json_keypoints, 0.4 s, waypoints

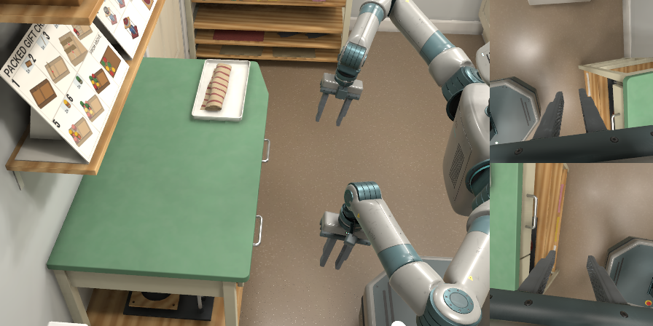R 472 -289 935, 21 0 -98, -98 1 -21, 60. L 476 310 937, 21 1 -98, 98 -1 21, 30. Base. Camera 601 1268 2195, 7 -72 -69, -100 -9 -2
{"right": {"points": [446.1, -289.1, 1052.0, 510.9, -289.6, 943.2, 432.5, -289.0, 926.2]}, "left": {"points": [451.4, 309.0, 1054.2, 500.6, 309.6, 941.9, 451.8, 309.9, 931.6]}, "base": [0.0, 0.0, 0.000]}

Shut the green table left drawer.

{"done": true}
